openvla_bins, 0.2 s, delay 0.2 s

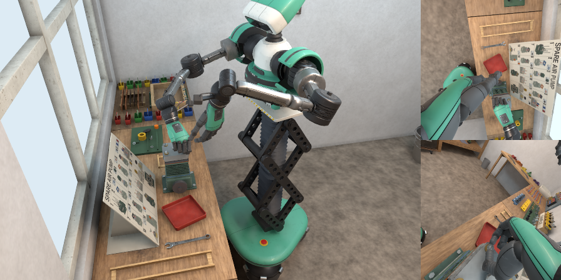R -108 52 1471, 5 83 56, 51 46 -73, 3, tips 17 33 107, 18 59 109, 7 44 74, -10 40 66, -21 39 59. L -54 -62 1178, -62 0 78, -27 -94 -22, 10, tips 69 -88 87, 29 -109 120, 5 -116 127, -18 -110 121, -41 -93 104. Base. Camera 1057, -4 -83 -56

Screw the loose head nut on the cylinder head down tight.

127 128 128 132 175 162 0 128 134 125 129 122 125 128 128 126 128 128 126 129 128 126 128 128 128 128 128 128 26 128 128 128 128 128 128 128 128 128 128 128 128 128 128 128 128 128 128
